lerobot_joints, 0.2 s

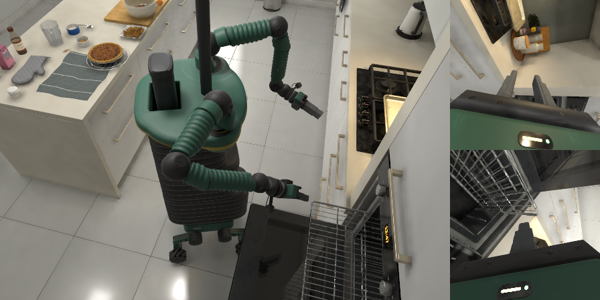R joints 127 88 61 130 65 -15 -49, 385 -459 1130, 78 5 -62, -56 50 -66, 0. L joints 1 72 5 109 141 72 -117, 589 10 1117, 73 -63 -27, -6 -45 89, 36. Torso joints 934. Base. Camera -23 -1105 2273, 8 63 -77, 99 -12 1
{"right_j1.pos": 126.9, "right_j2.pos": 87.9, "right_j3.pos": 60.8, "right_j4.pos": 129.5, "right_j5.pos": 64.8, "right_j6.pos": -15.1, "right_j7.pos": -49.3, "right_grip.pos": 0, "left_j1.pos": 1.2, "left_j2.pos": 71.7, "left_j3.pos": 4.9, "left_j4.pos": 109.3, "left_j5.pos": 140.9, "left_j6.pos": 72.3, "left_j7.pos": -116.9, "left_grip.pos": 33, "t1.pos": 933.6, "forward.pos": 0.0, "left.pos": 0.0, "turn_left.pos": 0.0}

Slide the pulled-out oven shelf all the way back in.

{"right_j1.pos": 130.1, "right_j2.pos": 92.1, "right_j3.pos": 60.7, "right_j4.pos": 129.6, "right_j5.pos": 42.8, "right_j6.pos": -20.9, "right_j7.pos": -20.7, "right_grip.pos": 0, "left_j1.pos": 1.2, "left_j2.pos": 72.9, "left_j3.pos": 4.8, "left_j4.pos": 108.1, "left_j5.pos": 140.9, "left_j6.pos": 72.2, "left_j7.pos": -116.9, "left_grip.pos": 33, "t1.pos": 939.1, "forward.pos": 0.0, "left.pos": -0.1, "turn_left.pos": 0.0}
